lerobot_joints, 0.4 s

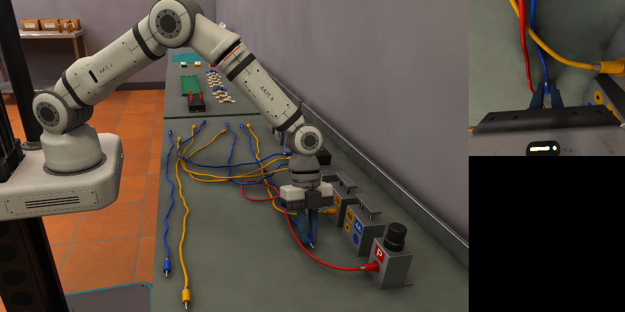R joints 28 52 84 -29 39 83, 610 -368 868, -1 -34 -94, 100 1 -1, 13. Torso joints 527. Base. Camera 303 -938 1377, 20 88 -44, 98 -22 1
{"j1.pos": 27.9, "j2.pos": 51.6, "j3.pos": 83.8, "j4.pos": -29.0, "j5.pos": 39.0, "j6.pos": 83.5, "grip.pos": 12, "t1.pos": 526.6, "forward.pos": 0.0, "left.pos": 0.0, "turn_left.pos": 0.0}

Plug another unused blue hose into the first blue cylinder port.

{"j1.pos": 28.5, "j2.pos": 46.8, "j3.pos": 87.4, "j4.pos": -27.3, "j5.pos": 36.8, "j6.pos": 72.4, "grip.pos": 0, "t1.pos": 526.6, "forward.pos": 0.0, "left.pos": 0.0, "turn_left.pos": 0.0}
